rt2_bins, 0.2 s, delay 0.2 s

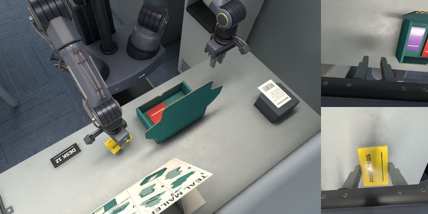R 446 -206 811, 0 0 -100, -98 -19 0, 57. L 432 250 940, 0 0 -100, 0 -100 0, 26. Base. Camera 814 -271 1689, -40 28 -88, 56 83 1

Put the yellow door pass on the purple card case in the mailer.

0 116 157 147 128 128 163 146 128 128 128 128 128 128 195 128 128 128
